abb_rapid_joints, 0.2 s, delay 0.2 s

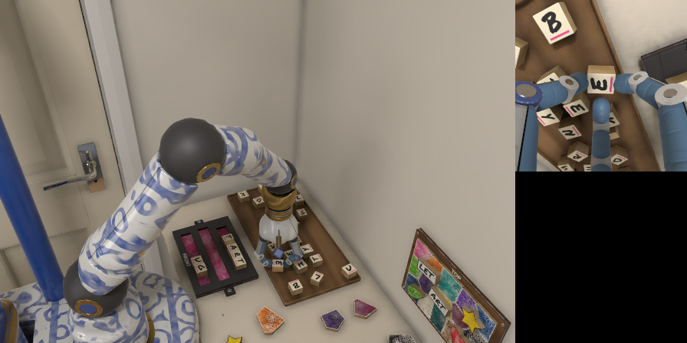R joints 15 31 42 117 -30 44 -88, 441 133 50, 0 0 -100, -69 72 0, 23, tips 0 -22 146, 18 12 147, -14 8 144. Torso joints 498. Camera 203 -620 934, 19 76 -62, 97 -25 -1
MoveAbsJ [15.2,30.6,42.1,116.8,-30.0,43.6,-88.3], vmax, fine, tool0;
g_MoveTo 23.2;
Set_thumb [0.0,-22.1,146.0];
Set_index [17.5,11.8,146.6];
Set_middle [-13.5,7.8,144.4];
Set_torso [497.8];

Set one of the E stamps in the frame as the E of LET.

MoveAbsJ [11.8,26.6,48.0,117.5,-27.4,47.2,-90.1], vmax, fine, tool0;
g_MoveTo 8.3;
Set_thumb [0.0,-17.8,144.4];
Set_index [13.5,5.8,143.6];
Set_middle [-13.0,7.2,144.1];
